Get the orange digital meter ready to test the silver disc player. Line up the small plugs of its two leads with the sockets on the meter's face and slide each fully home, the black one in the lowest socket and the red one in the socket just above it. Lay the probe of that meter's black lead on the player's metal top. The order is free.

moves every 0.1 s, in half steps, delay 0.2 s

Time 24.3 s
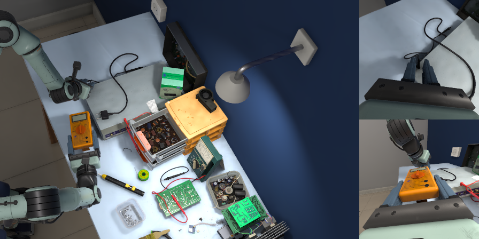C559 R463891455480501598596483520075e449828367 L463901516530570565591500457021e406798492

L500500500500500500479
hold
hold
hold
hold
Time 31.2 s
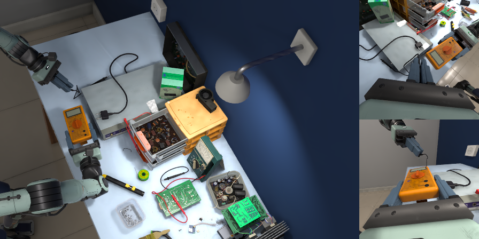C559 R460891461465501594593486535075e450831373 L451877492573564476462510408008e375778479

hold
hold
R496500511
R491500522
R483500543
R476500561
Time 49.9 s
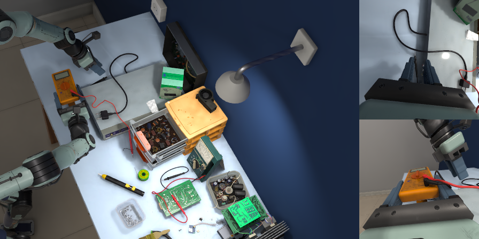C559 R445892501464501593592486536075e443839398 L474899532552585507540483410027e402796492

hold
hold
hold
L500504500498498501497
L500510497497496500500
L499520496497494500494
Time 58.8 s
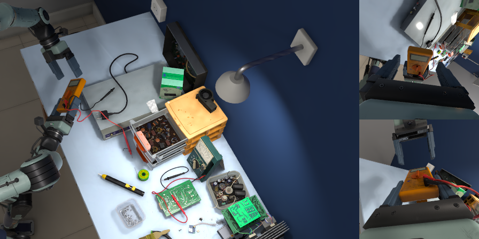C559 R450886488529489595570435471075e444830391 L448877505547573451571435472094e394786483

hold
L505506496
L508514491
L517528482
L522538476e532514493
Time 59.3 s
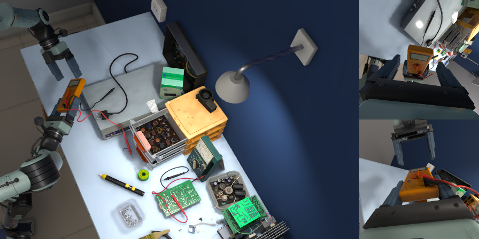C559 R450886488529489595570435471075e444830391 L448877505547573450571435472094e394786483

L527546469
L529546468
L525538473
L517528480
L510516487
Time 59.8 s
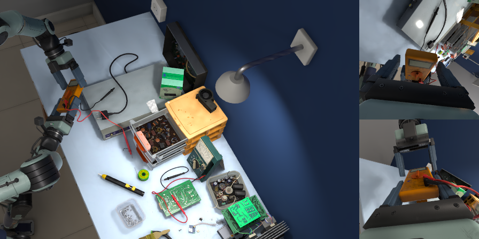C559 R450886488529489595570435471075e444830391 L453885499547573450571435472094e400788482

hold
hold
L500500500500500500460
L500500500500500500460
L500500500500500500460
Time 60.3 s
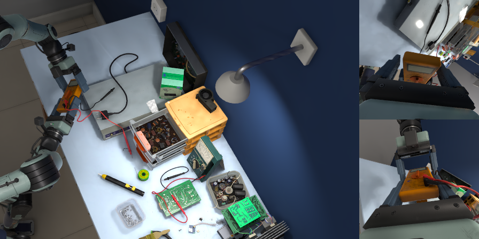C559 R450886488529489595570435472075e444830391 L455888497547573450571435472094e403790482

L498500501500500500490
L498500501502500499490
L498500501502500499490
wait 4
R502498499500502500519
hold
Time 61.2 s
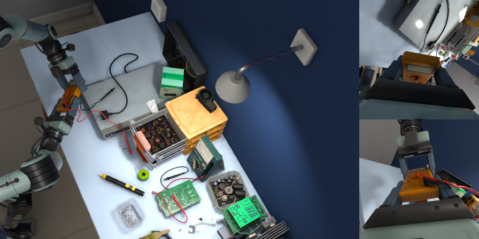C559 R450886488528489595570435472075e444830391 L455888497548572450570435472076e403790482

R500500500
hold
hold
hold
hold
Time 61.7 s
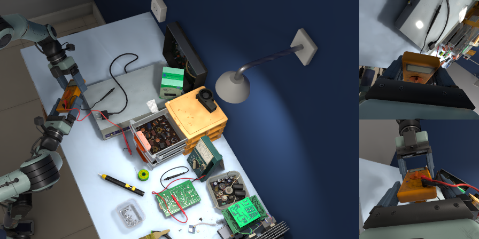C559 R450886488529489595570435471094e444830391 L455888497548573451570435472076e403790482

R496502491 L500494510
R493504478 L500488520
R486506455 L501478537
R482508436 L506468548504502499500
R477508420 L523458547514504495500
R474508412 L543450537524508492500
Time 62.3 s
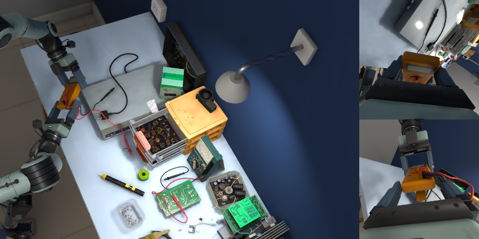C559 R449886484529489595570435471094e444830390 L455886501548573450570435472076e403790482

R474508412e512494463 L563444523533510487500
R474510417e510498467 L575440516539512485500
R481508432 L582438513542514483500
R485506451 L587440512545514483500
R492502473 L587446509544514482500
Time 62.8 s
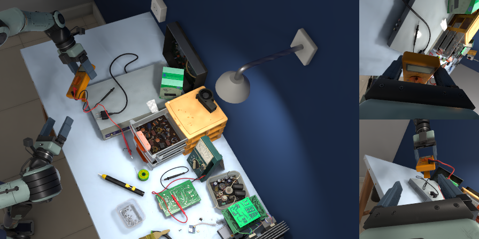C559 R443888466529489595570434471094e447829382 L465876507550578462563437455076e400787480

R496500488 L589454508544514482500
L592466508542514483500
L589476508541512484500
L572484506533510487500
L552488503526508491500
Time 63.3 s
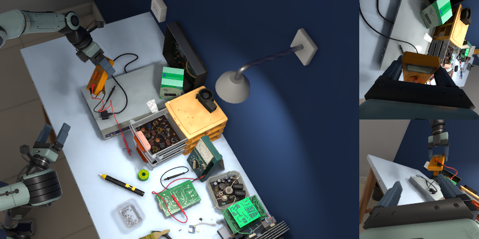C559 R442889462529489595570435471094e448829379 L483866509557580482551449431076e400785476

L530492503
L514496502508502497500
hold
hold
hold
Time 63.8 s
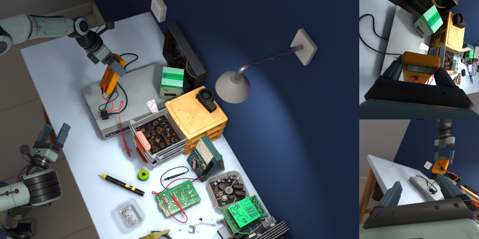C559 R442889462529489595570435471094e448829379 L492865510560579491545457422076e404786473

L508502497503502498500
L521504494509504496500
L541506491520506493500
L560508490530510490500
L573512487538512487500
L579516485541514484500
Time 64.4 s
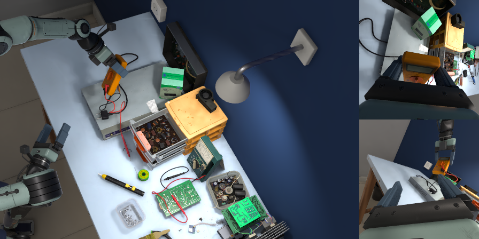C559 R442889462529489595570435471094e448829379 L495865510562578493542459419076e405786473

L580522490542514483500
L578528494542514483500
L574534499541512484500
L570538500539512485500
L556534501533510487500
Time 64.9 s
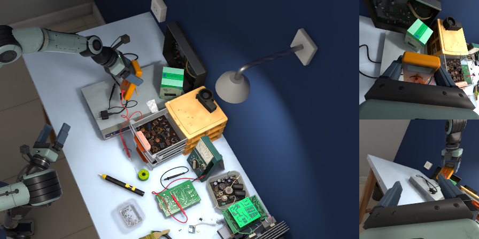C559 R442889462529489595570435471094e448829379 L511869507570571508531480407076e412791471

L540524503524508492500
L521508504514504495500
hold
hold
hold
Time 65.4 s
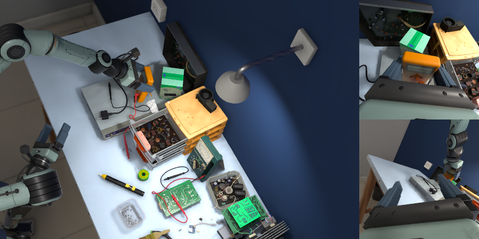C559 R442889462529489595570435471094e448829379 L522875507576562517524498403076e415799480

hold
hold
L498502501
L500508503
L499518506e493518533
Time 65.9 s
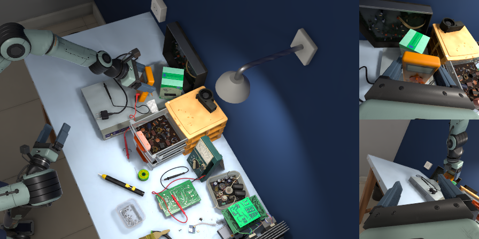C559 R442889462529489595570435471094e448829379 L522875507576562518523499403076e415799481

L499524508502500499500e493524543
L499526508e492528546
L499524508e493526538
L500522507e496522528
L499518506
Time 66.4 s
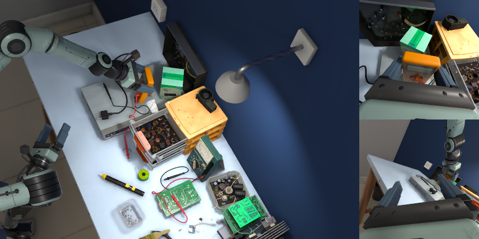C559 R442889462529489595570435471094e448829379 L522879508577562518524500403076e414802487

L500512503
L498508501
hold
L500502500
hold
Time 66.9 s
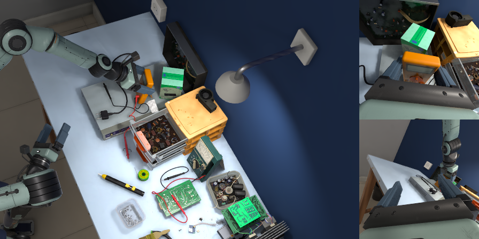C559 R442889462529489595570435471094e448829379 L522882509577561518523499403076e414806491

hold
hold
L500500500500500500518
hold
hold
hold
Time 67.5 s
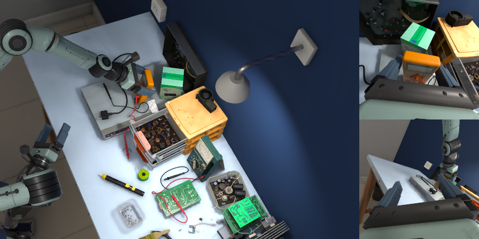C559 R442889462529489595570435471094e448829379 L522882509577561518523499403094e414806491

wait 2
L492494499
L482486496
L464472492
L450460487
L441456485501504502500
L440458483501508502500
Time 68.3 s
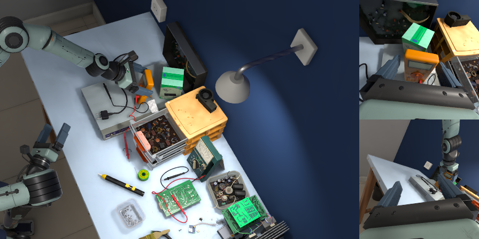C559 R442889462529489595570435471094e448829379 L518880508577561518523500403094e412804491

L444472485501520502500
L449486486501530502500
L453500488501542502500
L456506488500546503500
L457510490500550503500
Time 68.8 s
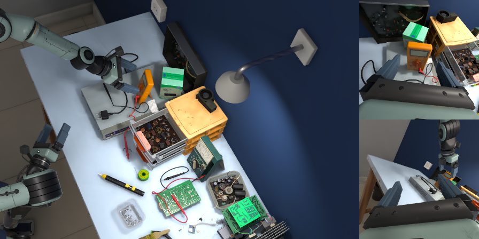C559 R442889462529489595570435471094e448829379 L507873505578562510512501401094e400796493

L458512491501550502492
L462516496501550502500
L464522499501550502491
L468526504501550502500
L469530506500552503490
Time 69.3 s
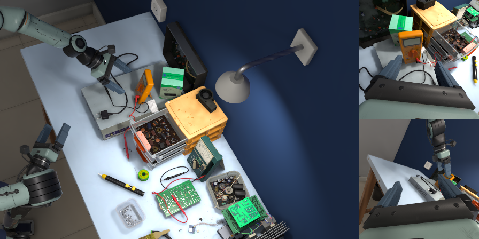C559 R442889462529489595570435471094e448829379 L498876504576563484478501402077e392798501

L469530509500552503500
L469532509501552504491
L469532509502550503500
L469532509501550502491
L467532510501550502500
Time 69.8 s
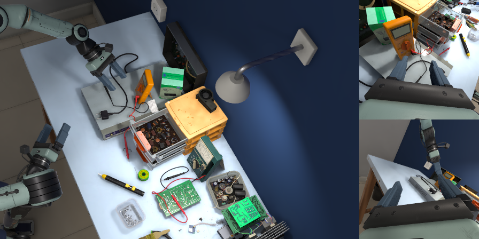C559 R442889462529489595570435471094e448829379 L492882505564565458445501417058e392806508

L467532510501550502491
L467530510502550503500
L470530510502548503496
L474524509500538503500
L480518507500528503500
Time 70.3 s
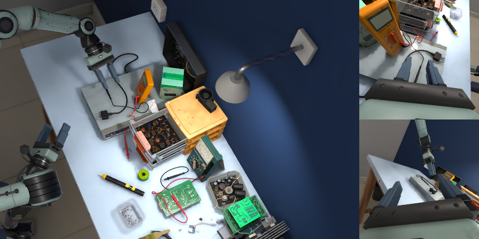C559 R442889462529489595570435471094e448829379 L486888507545566440419501441036e397817512

L488510504
L493504500500508500500
L499502498
hold
hold
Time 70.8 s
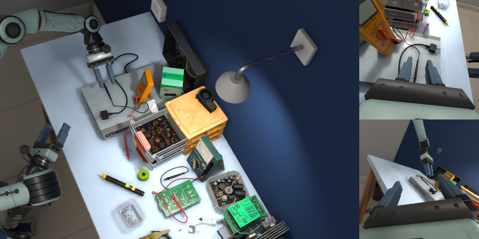C559 R442889462529489595570435471094e448829379 L482891508534567434411500455036e401825513

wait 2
L500506500500500500497
L500516503
L500532503501500502496e500522507
L500544503501500502494
L500548503
